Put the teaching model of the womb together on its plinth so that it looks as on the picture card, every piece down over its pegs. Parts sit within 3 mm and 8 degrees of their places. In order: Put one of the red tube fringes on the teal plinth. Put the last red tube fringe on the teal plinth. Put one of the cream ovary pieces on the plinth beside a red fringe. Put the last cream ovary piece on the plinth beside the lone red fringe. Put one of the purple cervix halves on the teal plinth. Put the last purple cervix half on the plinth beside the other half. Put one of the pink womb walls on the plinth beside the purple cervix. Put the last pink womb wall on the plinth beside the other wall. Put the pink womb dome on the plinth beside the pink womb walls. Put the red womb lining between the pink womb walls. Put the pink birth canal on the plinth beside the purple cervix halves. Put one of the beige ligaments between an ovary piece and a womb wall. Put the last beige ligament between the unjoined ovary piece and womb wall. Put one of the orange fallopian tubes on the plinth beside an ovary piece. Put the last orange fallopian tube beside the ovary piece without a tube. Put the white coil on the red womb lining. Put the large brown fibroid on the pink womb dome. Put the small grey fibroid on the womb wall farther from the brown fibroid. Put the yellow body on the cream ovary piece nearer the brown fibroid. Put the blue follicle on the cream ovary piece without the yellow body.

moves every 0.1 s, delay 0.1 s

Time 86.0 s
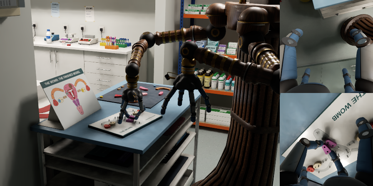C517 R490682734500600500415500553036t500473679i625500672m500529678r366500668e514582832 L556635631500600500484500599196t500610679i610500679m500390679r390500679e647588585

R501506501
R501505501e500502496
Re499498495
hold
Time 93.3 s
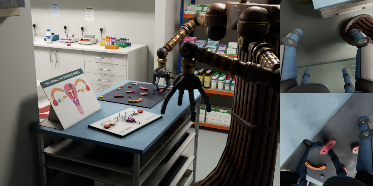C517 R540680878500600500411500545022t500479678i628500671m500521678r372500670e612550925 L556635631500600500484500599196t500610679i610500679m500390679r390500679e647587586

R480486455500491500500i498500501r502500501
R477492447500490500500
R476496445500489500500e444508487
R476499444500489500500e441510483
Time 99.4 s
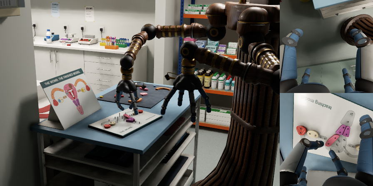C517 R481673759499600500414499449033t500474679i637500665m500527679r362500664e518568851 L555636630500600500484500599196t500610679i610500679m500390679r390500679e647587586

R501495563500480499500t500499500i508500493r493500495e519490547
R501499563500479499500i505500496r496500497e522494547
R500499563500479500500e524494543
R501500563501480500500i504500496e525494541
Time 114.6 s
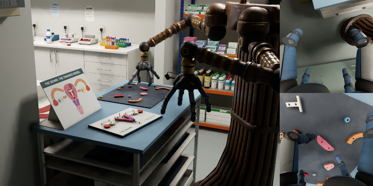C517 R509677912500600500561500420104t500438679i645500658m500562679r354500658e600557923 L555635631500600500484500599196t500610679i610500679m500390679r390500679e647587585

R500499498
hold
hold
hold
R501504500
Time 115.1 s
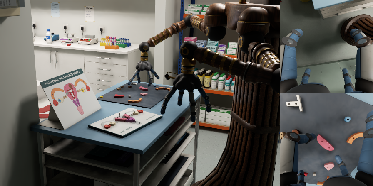C517 R508677912500600500561500420104t500438679i645500658m500562679r354500658e599557923 L555635631500600500484500599196t500610679i610500679m500390679r390500679e647587585

R501511500500501501500
R501517500
R501519499
R501515499500500500500
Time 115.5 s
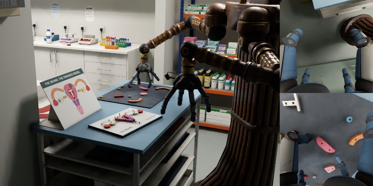C517 R508683912500600500560500420104t500438679i645500658m500562679r354500658e599562923 L555635631500600500484500599196t500610679i610500679m500390679r390500679e647587585

R501509500e495505499
Re496500499
R501500499
hold
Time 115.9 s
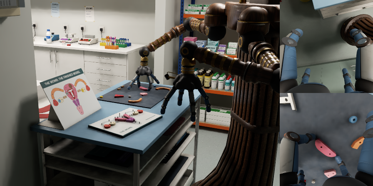C517 R508687912500600500560500420104t500438679i645500658m500562679r354500658e598563923 L555635631500600500484500599196t500610679i610500679m500390679r390500679e647587585

Rt500503500m500497500
Rt500505500m500495500
Rt500505500
Rt500502500
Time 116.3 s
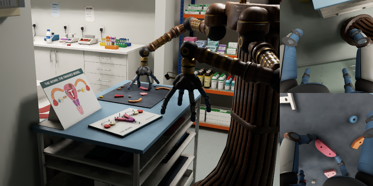C517 R508687912500600500560500420096t500443679i645500658m500558679r354500658e598563923 L555635631500600500484500599196t500610679i610500679m500390679r390500679e647587585

Rt500503499i496500504m500495499r504500504
Ri492500506r506500505
Ri493500506r508500506
Rt500503500i495500504r505500504
Ri495500504r506500504
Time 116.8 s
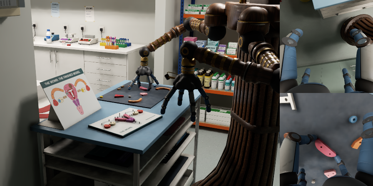C517 R508687912500600500560500420094t500443678i639500664m500557679r362500664e598563923 L555635631500600500484500599196t500610679i610500679m500390679r390500679e647587585

Ri496500502r505500504
hold
R501498499t500503499i498500501m500495499r503500502
R501492499t500504499i496500503m500494499r504500502
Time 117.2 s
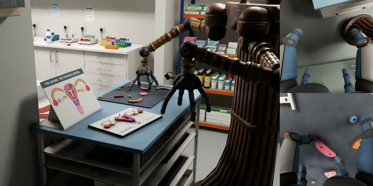C517 R508687912500600500560500420094t500443679i634500667m500557679r366500667e598563923 L555635631500600500484500599196t500610679i610500679m500390679r390500679e647587585

R501484498i495500503m500493499r504500503
R499478492500502500500t500504499i494500504r504500503
R496475482500504500500r504500502
R492479465500507500500e487485496
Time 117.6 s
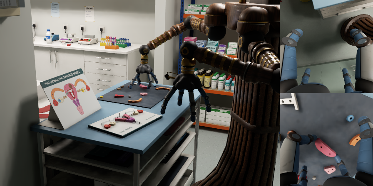C517 R508680910500600500558500418093t500444679i628500670m500556679r371500671e598558923 L555635631500600500484500599196t500610679i610500679m500390679r390500679e647587585

R489486450500511500500e477488493
R487492442500513500500i498500501r501500501e471494491
R487496440499513499500e467499489
R487497440499512500500e464502487
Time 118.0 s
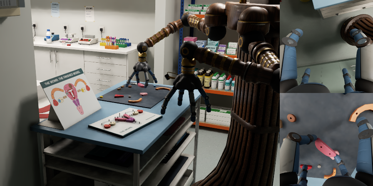C517 R502675888500600500543501410093t500443679i626500672m500556679r374500672e586554919 L555635631500600500484500599196t500610679i610500679m500390679r390500679e647587585

R487498440500512500500e464504486
R487499439500513500500e461506483
R488500439499513500500e460507480
R487499440499513500500e459507477
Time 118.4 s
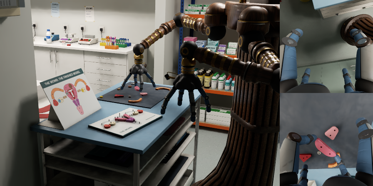C517 R496675861500600500524500403093t500443679i625500672m500556679r375500672e570556912 L555635631500600500484500599196t500610679i610500679m500390679r390500679e647587585

R487499440499513500500e458508474
R487498440499512500500
R487499440500512501500
R487500440500513501500e460510467
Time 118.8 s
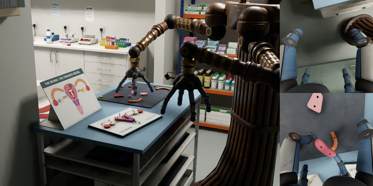C517 R489675834500600500505500400093t500443679i625500672m500556679r375500672e552560901 L555635631500600500484500599196t500610679i610500679m500390679r390500679e647587586

R486499440499513500500e461509464
R487499440499513500500e463511462
R488499440500513501500e464512459
R486498441500512501500e466511456
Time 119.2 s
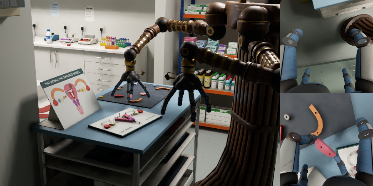C517 R483675807500600500484500401093t500443679i625500672m500556679r375500672e536564884 L555636631500600500484500599196t500610679i610500679m500390679r390500679e647587586

R487499441499512500500e467511452
R487499441499513501500e470509451
R487499440500513501500
R487499440500513501500
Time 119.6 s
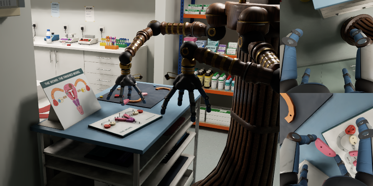C517 R476675781500600500464500407093t500443679i625500672m500556679r375500672e523568863 L555636631500600500484500599196t500610679i610500679m500390679r390500679e647587585

R487500442499512501500e479511447
R488502445499512501500e482509446
R489502451499511501500e486511450
R493505465499507501500e491511462
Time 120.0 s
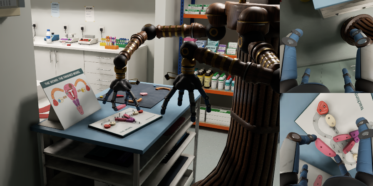C517 R470675755501600500447501415093t500443679i625500672m500556679r375500672e515572840 L555635631500600500484500599196t500610679i610500679m500390679r390500679e647587586

R496506481499504501500
R498503493499502501500
hold
hold
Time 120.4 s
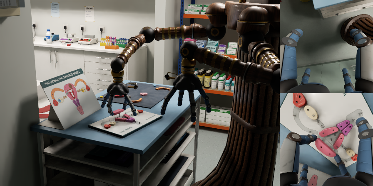C517 R468678746500600500442500419093t500444679i625500672m500556679r375500672e514574835 L555636631500600500484500599196t500610679i610500679m500390679r390500679e647587586

R501500502500500501500
hold
R501499501
hold
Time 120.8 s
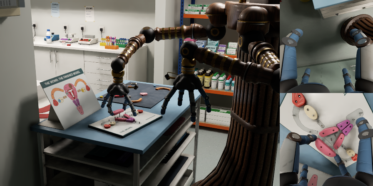C517 R468678746500600500442500419093t500444679i625500672m500556679r375500672e514574835 L556636631500600500484500599196t500610679i610500679m500390679r390500679e647587586

hold
R501499503
hold
R501499502
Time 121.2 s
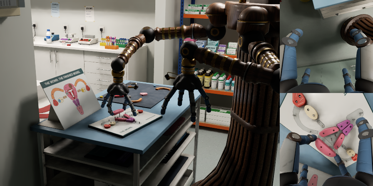C517 R468678747500600500442500419093t500444679i625500672m500556679r375500672e514574836 L555636631500600500484500599196t500610679i610500679m500390679r390500679e647587586

hold
hold
R502500501
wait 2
R501500501
R501502501
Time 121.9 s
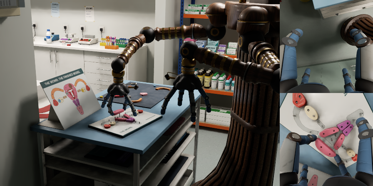C517 R469678747500600500442500419093t500444679i625500672m500556679r375500672e514574836 L555636631500600500484500599196t500610679i610500679m500390679r390500679e647587586

R501505501
R501507501
R501507501
R501507501500501500500
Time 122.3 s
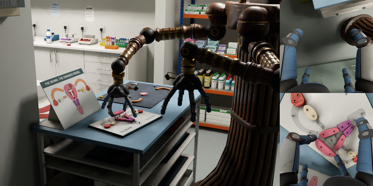C517 R469681747500600500442500419093t500444679i625500672m500556679r375500672e514576835 L555636631500600500484500599196t500610679i610500679m500390679r390500679e647587586

R501507501
R501506501
R501505501
R501503501
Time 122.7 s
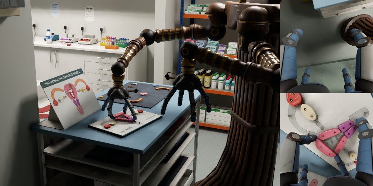C517 R469684747500600500441500419093t500444679i625500672m500556679r375500672e514578834 L555636631500600500484500599196t500610679i610500679m500390679r390500679e647587586

hold
hold
Rt500503499m500495499
Rt500501500m500498500
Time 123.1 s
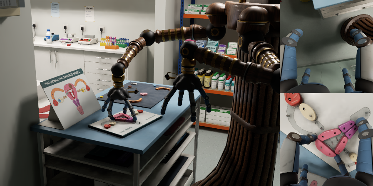C517 R469685747500600500441500419093t500443679i625500672m500556679r375500672e514578834 L555636631500600500484500599196t500610679i610500679m500390679r390500679e647587586

Rt500499500m500501500
Rt500499500m500501500
Rt500498500m500502500
Rt500498500m500502500
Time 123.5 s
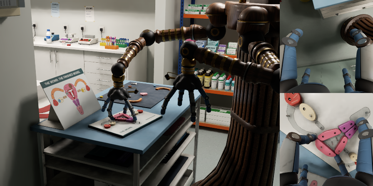C517 R469685747500600500441500419096t500442679i625500672m500558679r375500672e514578834 L555636631500600500484500599196t500610679i610500679m500390679r390500679e647587586

Rt500497500m500503500
Ri510500494r490500494
Ri514500491m500502500r485500490
Ri515500490r486500490
Ri511500492r490500492
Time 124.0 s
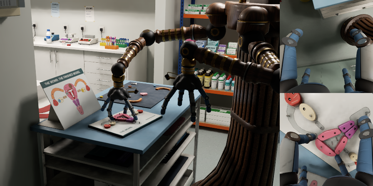C517 R469685747500600500441500419102t500439679i636500665m500561679r363500666e514578834 L555636631500600500484500599196t500610679i610500679m500390679r390500679e647587586

R501492501i507500494r493500494
R501484502t500503500m500497500r495500496e498490498
R500478505t500508500m500492500
R500476511500502500500t500512500i503500497m500488500
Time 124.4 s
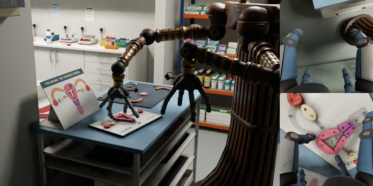C517 R469680747500600500441500419100t500441679i643500660m500560679r354500658e514574836 L555636631500600500484500599196t500610679i610500679m500390679r390500679e647587586

R500480529500508500500t500508500m500493500
R498486548500512500500t500507499i502500498m500490498r501500500e509489538
R497491560499515499500t500501500i503500497m500498500r499500499e512490543
R497495564500516499500t500503499m500495499e516494545
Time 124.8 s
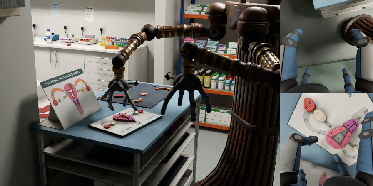C517 R468673762499600500431499428076t500452678i642500661m500548678r358500661e518569852 L555636631500600500484500599196t500610679i610500679m500390679r390500679e647587585

R497498565500517500500t500512496i501500499m500484495r499500499e517497542
R498500564500517499500t500501500i504500496m500498500r497500497e520499542
R497499564500516499500t500506499i502500498m500490498r499500499e521499539
R497499564500516500500t500494502i503500497m500508503r495500496e522498537
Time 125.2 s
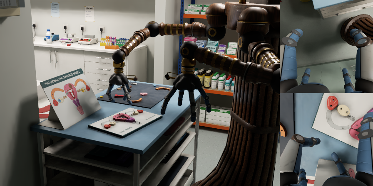C517 R467672790500600500415500448063t500457677i641500662m500540676r359500662e528567872 L556636631500600500484500599196t500610679i610500679m500390679r390500679e647587586

R497500564500517500500t500496502e523498535
R498500564501517500500i503500497e522499530
R497499564501516500500i503500497e521498527
R497500564500516500500e521500525
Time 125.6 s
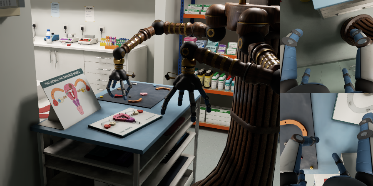C517 R465672818499600500404499471073t500453679i638500664m500546678r354500658e539565888 L555635631500600500484500599196t500610679i610500679m500390679r390500679e647587585

R498501564500517499500i505500496e521502523
R498500563500517500500e521501521
R497504560501515500500i506500495e518505517
R498508553501514500500i505500496e515507513
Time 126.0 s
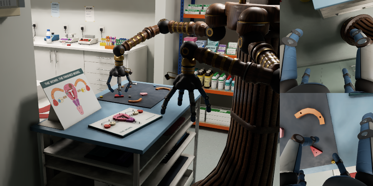C517 R464672847500600499400500497073t500453679i641500662m500546679r354500658e549566898 L555635631500600500484500599196t500610679i610500679m500390679r390500679e647587585

R499511536500510500500i504500496e508509507
R499509520500505501500
R500506507
R501501501501500500500
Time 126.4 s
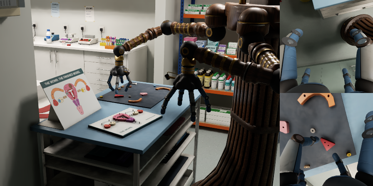C517 R463677861500600499400500509073t500453679i645500658m500546679r354500657e552569901 L555635631500600500484500599196t500610679i610500679m500390679r390500679e647588585

R502499499501500500500
hold
R501499500
hold
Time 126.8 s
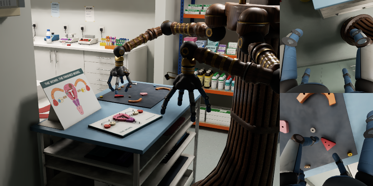C517 R463677861500600500400500509073t500453679i645500658m500546679r354500657e552569901 L555635631500600500484500599196t500610679i610500679m500390679r390500679e647588585

hold
R501500499
R501500498
hold
hold
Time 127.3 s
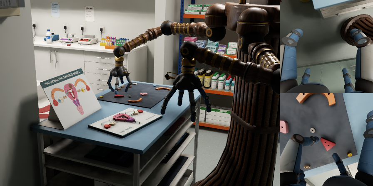C517 R463677860500600500400500509073t500453679i645500658m500546679r354500657e552569900 L555635631500600500484500599196t500610679i610500679m500390679r390500679e647588585

hold
R501505501
R500511501
R500517501
R501519501
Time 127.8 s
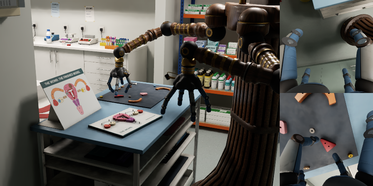C517 R463681860500600500400500509073t500453679i646500658m500546679r354500657e551572900 L556635631500600500484500599196t500610679i610500679m500390679r390500679e647588585

R501516500
R501510499
hold
R501500500
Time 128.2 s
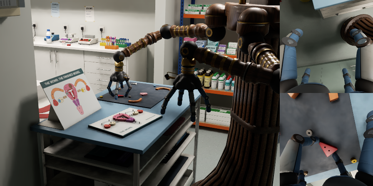C517 R463687860500600500400500509073t500453679i646500658m500546678r354500657e551576899 L555635631500600500484500599196t500610679i610500679m500390679r390500679e647588585

hold
Rt500503500m500498500
Rt500505500m500496500
Rt500506500
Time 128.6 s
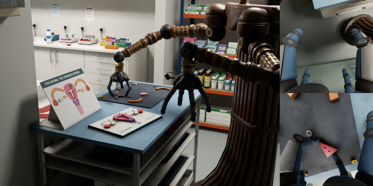C517 R463687860500600500400500509070t500455679i646500658m500545679r354500657e551576899 L555635631500600500484500599196t500610679i610500679m500390679r390500679e647588585

Rm500496500
Rt500503499i499500501m500497499r502500501
Rt500504499i495500505m500496499r504500504
Ri493500506m500496499r507500506
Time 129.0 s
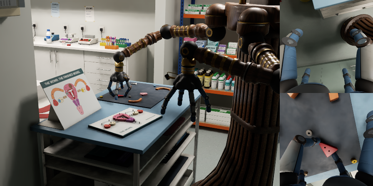C517 R463687860500600500400500509064t500459679i644500659m500542678r356500659e551576899 L555635631500600500484500599196t500610679i610500679m500390679r390500679e647588585

Ri493500506r508500506
Rt500503499i496500503r505500504
Ri496500503m500496499r505500503
Rr504500503
R501498500t500504499i497500502m500495499r504500503
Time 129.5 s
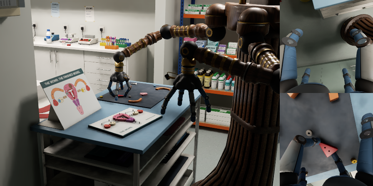C517 R463687860500600500400500509063t500459679i637500665m500542678r365500666e551576899 L555635631500600500484500599196t500610679i610500679m500390679r390500679e647588585

R501493500i496500503m500494498r504500503e498494499
R501486500t500505498i495500503r505500503e499490500
R501478495i495500503m500493498r505500503e499488500
R503475486500502500500i496500502r505500503e495488497
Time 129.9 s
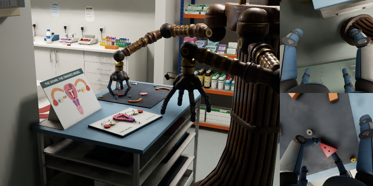C517 R463683860500600500400500509062t500460679i631500669m500541678r370500670e551571900 L555635631500600500484500599196t500610679i610500679m500390679r390500679e647588585

R505479469500504500500i495500503e490487492
R507485453500506500500e485491487
R508492444500507499500e482496483
R508495442500507499500e478498479
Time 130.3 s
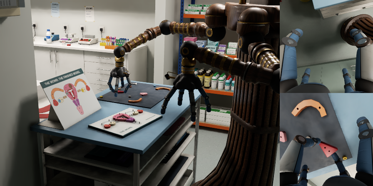C517 R465676844500600500401499517062t500460679i626500672m500542679r374500672e546567895 L556635631500600500484500599196t500610679i610500679m500390679r390500679e647588585

R508497441500507500500e478501476
R509499441499508500500e477502475
R509499442499507500500
R509500442500507500500
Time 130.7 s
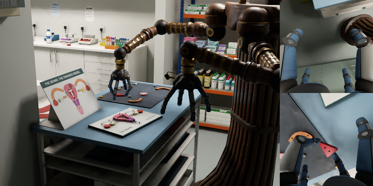C517 R468675818500600500404500528062t500460679i626500672m500542679r374500672e536567885 L555636631500600500484500599196t500610679i610500679m500390679r390500679e647588585

R508497441500507500500e476504467
R509500441499507500500e476505464
R508500442499507500500e477506462
R509500442499507500500e478507460
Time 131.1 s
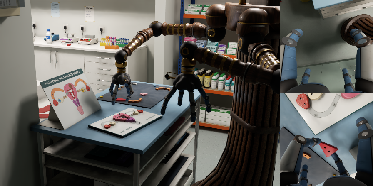C517 R471675792500600500408500539062t500460679i626500672m500542679r374500672e526568870 L555635631500600500484500599196t500610679i610500679m500390679r390500679e647587585

R509499442499508500500e479507458
R508499442499508501500e481507457
R508499442500507501500e483508455
R509500443500507500500e485509453
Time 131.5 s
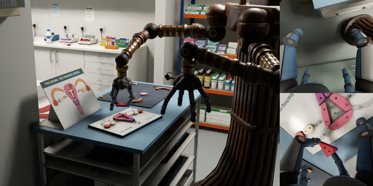C517 R474675765500600500413500550062t500460679i626500672m500542679r374500672e518571851 L555635631500600500484500599196t500610679i610500679m500390679r390500679e647587585

R508503447499507500500e487509453
R507505454499506501500
R505507469
R503508485499501501500
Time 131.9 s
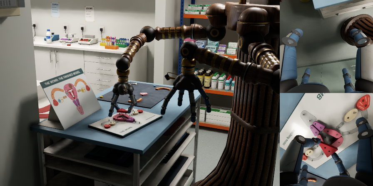C517 R477677743500600501419500558062t500460679i626500672m500542679r374500672e513574834 L555636630500600500484500599196t500610679i610500679m500390679r390500679e647587585

R501505496
hold
R501499501
hold
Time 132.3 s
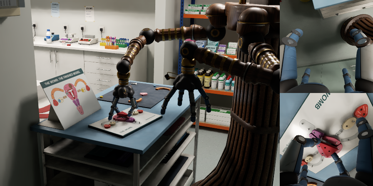C517 R477679740500600500419500559062t500460679i626500672m500542679r374500672e513576833 L555635631500600500484500599196t500610679i610500679m500390679r390500679e647587585

hold
R501499501500501500500
hold
R502500502
